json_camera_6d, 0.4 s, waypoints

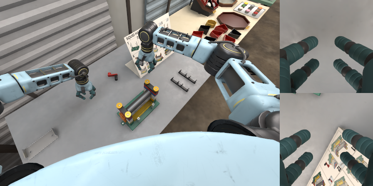R 35 -155 650, -1 47 88, -93 -32 17, 42, tips 19 -29 131, 19 29 131, -19 28 131, -19 -28 131. L -330 14 670, -20 58 79, 96 -6 28, 21, tips 19 19 131, 19 -19 131, -19 -19 131, -19 19 131. Base. Camera 672, 0 -47 -88
{"right": {"position": [0.035, -0.155, 0.650], "rotation": [-0.365, 0.821, -0.439, -0.931, -0.324, 0.167], "gripper": 0.042, "thumb": [0.019, -0.029, 0.131], "index": [0.019, 0.029, 0.131], "middle": [-0.019, 0.028, 0.131], "ring": [-0.019, -0.028, 0.131]}, "left": {"position": [-0.330, 0.014, 0.670], "rotation": [-0.215, -0.814, 0.540, 0.957, -0.064, 0.285], "gripper": 0.021, "thumb": [0.019, 0.019, 0.131], "index": [0.019, -0.019, 0.131], "middle": [-0.019, -0.019, 0.131], "ring": [-0.019, 0.019, 0.131]}, "base": [0.000, 0.000, 0.000]}

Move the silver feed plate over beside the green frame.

{"right": {"position": [0.034, -0.155, 0.650], "rotation": [-0.365, 0.821, -0.439, -0.931, -0.324, 0.168], "gripper": 0.042, "thumb": [0.019, -0.029, 0.131], "index": [0.019, 0.029, 0.131], "middle": [-0.019, 0.028, 0.131], "ring": [-0.019, -0.028, 0.131]}, "left": {"position": [-0.330, 0.014, 0.670], "rotation": [-0.215, -0.813, 0.540, 0.957, -0.064, 0.284], "gripper": 0.021, "thumb": [0.019, 0.019, 0.131], "index": [0.019, -0.019, 0.132], "middle": [-0.019, -0.019, 0.131], "ring": [-0.019, 0.020, 0.131]}, "base": [0.020, -0.007, 0.216]}
